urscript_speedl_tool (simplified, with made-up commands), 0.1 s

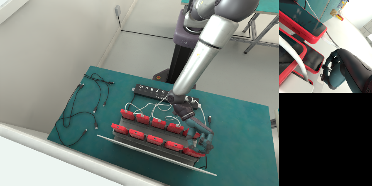R 198 548 12, -20 8 -98, 98 6 -20, 2, tips 15 35 106, 18 57 109, 7 45 63, -10 43 56, -22 42 51. Base. Camera 754, -5 89 45, 100 6 0

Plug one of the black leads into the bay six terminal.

speedl(in_tool([0.002, -0.009, -0.004, -0.06, 0.00, 0.07]), a=5)
rq_move(255)
set_thumb([0.000, 0.000, 0.000])
set_index([0.000, 0.000, 0.000])
set_middle([0.000, 0.000, 0.000])
set_ring([0.000, 0.000, 0.000])
set_little([0.000, 0.000, 0.000])
set_base([0.000, 0.000, 0.00])
